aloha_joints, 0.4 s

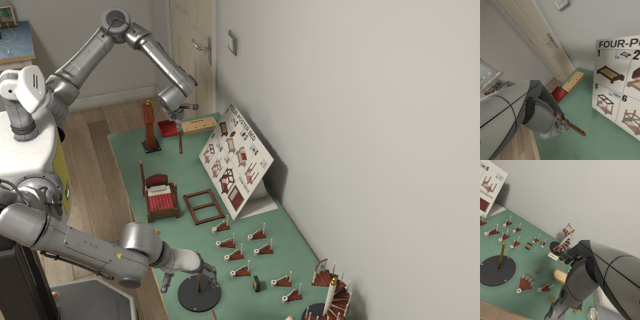R joints 14 141 -47 123 -35 13 159, 438 -475 311, 0 0 -100, 100 0 0, 104, tips 9 -10 133, 25 112 135, 7 113 135, -11 113 131. L joints 115 63 -119 109 -92 89 -39, 540 305 252, 1 1 -100, -17 -99 -1, 0, tips 17 -39 135, 17 -64 136, 7 -47 78, -11 -43 69. Torso joints 692. Base. Camera 346 -1270 1376, 21 75 -63, 97 -25 3
[2.012, 1.101, -2.074, 1.901, -1.613, 1.550, -0.686, 0.00, 0.017, -0.039, 0.135, 0.017, -0.064, 0.136, 0.007, -0.047, 0.078, -0.011, -0.043, 0.069, 0.248, 2.455, -0.818, 2.146, -0.603, 0.228, 2.782, 1.00, 0.009, -0.010, 0.133, 0.025, 0.112, 0.135, 0.007, 0.113, 0.135, -0.011, 0.113, 0.131, 0.692, 0.000, 0.000, 0.000]

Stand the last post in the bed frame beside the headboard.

[1.951, 0.920, -2.022, 1.990, -1.530, 1.563, -0.370, 0.00, 0.017, -0.042, 0.134, 0.017, -0.062, 0.135, 0.007, -0.047, 0.078, -0.011, -0.043, 0.069, 0.247, 2.454, -0.818, 2.147, -0.603, 0.226, 2.782, 1.00, 0.009, -0.010, 0.133, 0.025, 0.112, 0.135, 0.007, 0.113, 0.135, -0.011, 0.113, 0.131, 0.693, 0.000, 0.000, 0.000]
